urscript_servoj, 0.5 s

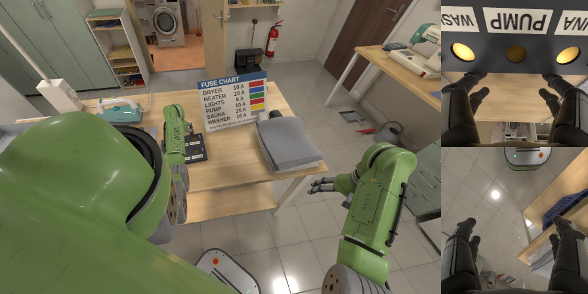R joints -8 -13 87 37 122 145 40, 511 -137 158, 0 0 -100, 0 100 0, 126, tips 18 -74 147, 18 74 147, -18 74 147, -18 -74 147. L joints 46 20 15 66 151 91 68, 488 629 19, 25 31 -92, -77 63 0, 94, tips 18 55 147, 18 -55 147, -18 -55 147, -18 55 147. Torso joints 808. Base. Head 37 53. Camera 94 48 761, 48 36 -80, 60 -80 0
servoj([-0.1349, -0.2192, 1.5117, 0.6532, 2.1318, 2.5341, 0.6953]) # right
rq_move(0) # right
set_thumb([0.018, -0.074, 0.147]) # right
set_index([0.018, 0.074, 0.147]) # right
set_middle([-0.018, 0.074, 0.147]) # right
set_ring([-0.018, -0.074, 0.147]) # right
servoj([0.8019, 0.3511, 0.2549, 1.1444, 2.6370, 1.5961, 1.1811]) # left
rq_move(66) # left
set_thumb([0.018, 0.055, 0.147]) # left
set_index([0.018, -0.055, 0.147]) # left
set_middle([-0.018, -0.055, 0.147]) # left
set_ring([-0.018, 0.055, 0.147]) # left
set_torso([0.808])
set_base([0.000, 0.000, 0.0000])
set_head([0.6481, 0.9199])

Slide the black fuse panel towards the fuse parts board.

servoj([-0.1353, -0.2196, 1.5112, 0.6543, 2.1325, 2.5334, 0.6961]) # right
servoj([0.7960, -0.0027, 0.3793, 1.4853, 2.5678, 1.7583, 1.1133]) # left
rq_move(63) # left
set_thumb([0.019, 0.055, 0.146]) # left
set_base([0.000, 0.000, -0.0003])
set_head([0.6469, 0.9199])
